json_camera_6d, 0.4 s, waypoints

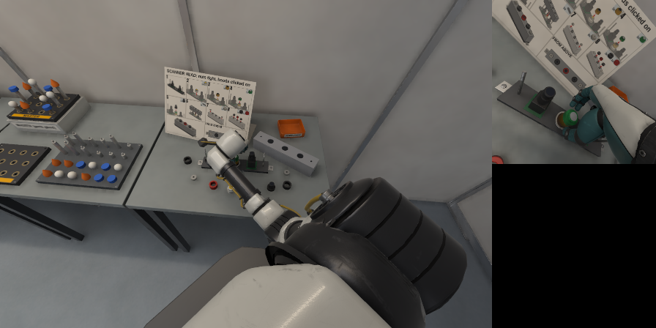R -47 -30 846, 0 60 80, 10 -79 60, 43, tips 15 18 124, 23 76 125, 6 76 125, -10 40 66, -21 39 59. Base. Head -41 53. Camera 1539, 0 -60 -80
{"arm": {"position": [-0.047, -0.030, 0.846], "rotation": [-0.995, -0.077, 0.063, 0.099, -0.793, 0.601], "gripper": 0.043, "thumb": [0.015, 0.018, 0.124], "index": [0.023, 0.076, 0.125], "middle": [0.006, 0.076, 0.125], "ring": [-0.010, 0.040, 0.066], "little": [-0.021, 0.039, 0.059]}, "base": [0.000, 0.000, 0.000], "head": [-0.719, 0.921]}

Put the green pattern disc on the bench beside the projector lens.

{"arm": {"position": [-0.047, -0.030, 0.846], "rotation": [-0.995, -0.077, 0.062, 0.099, -0.794, 0.600], "gripper": 0.032, "thumb": [0.015, 0.024, 0.124], "index": [0.023, 0.072, 0.125], "middle": [0.006, 0.071, 0.125], "ring": [-0.010, 0.040, 0.065], "little": [-0.021, 0.039, 0.059]}, "base": [0.000, 0.000, 0.000], "head": [-0.719, 0.920]}
